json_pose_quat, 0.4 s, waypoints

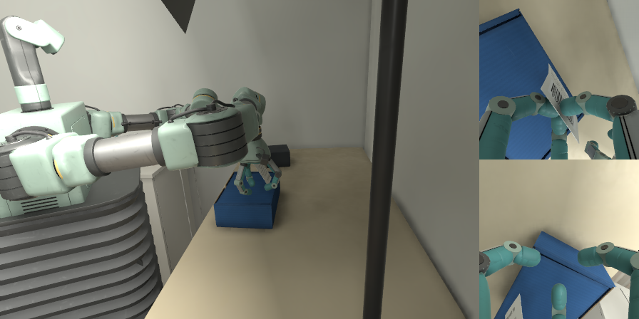R 527 -109 921, 2 -2 -100, -87 49 -3, 46, tips 0 -31 132, 27 15 133, -27 15 133. L 576 47 957, 52 -30 -80, 70 -39 60, 0, tips 0 9 132, 5 -3 132, -6 -3 132. Base. Camera 286 -833 1273, 25 91 -32, 95 -29 -9
{"right": {"position": [0.527, -0.109, 0.921], "rotation": [0.006, -0.505, 0.863, -0.014], "gripper": 0.046, "thumb": [0.000, -0.031, 0.132], "index": [0.027, 0.015, 0.133], "middle": [-0.027, 0.015, 0.133]}, "left": {"position": [0.576, 0.047, 0.957], "rotation": [0.274, 0.819, 0.478, 0.160], "gripper": 0.000, "thumb": [0.000, 0.009, 0.132], "index": [0.005, -0.003, 0.132], "middle": [-0.006, -0.003, 0.132]}, "base": [0.000, 0.000, 0.000]}

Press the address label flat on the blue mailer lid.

{"right": {"rotation": [0.007, -0.505, 0.863, -0.013], "middle": [-0.027, 0.016, 0.133]}, "left": {"position": [0.566, 0.051, 0.940], "rotation": [0.293, 0.812, 0.474, 0.172], "thumb": [0.000, 0.002, 0.127], "index": [-0.003, 0.002, 0.124], "middle": [0.004, 0.002, 0.124]}}
